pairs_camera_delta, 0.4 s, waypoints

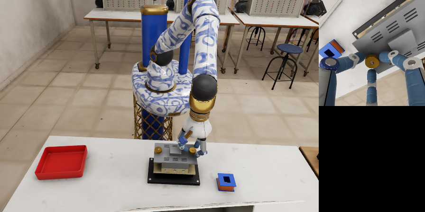R 117 151 769, -3 80 60, -41 -55 72, 31, tips 0 -23 146, 21 12 146, -21 12 146. Base. Camera 703, 3 -81 -59

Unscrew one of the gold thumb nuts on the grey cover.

position x=-1 y=+0 z=+0 rotation rx=-0.7 ry=+18.9 rz=+14.0 grip=-12 thumb thumb_x=+0 thumb_y=+4 thumb_z=+0 index index_x=-6 index_y=-3 index_z=+0 middle middle_x=+6 middle_y=-3 middle_z=+0 | base forward=+0 left=+0 turn_left=+0.0
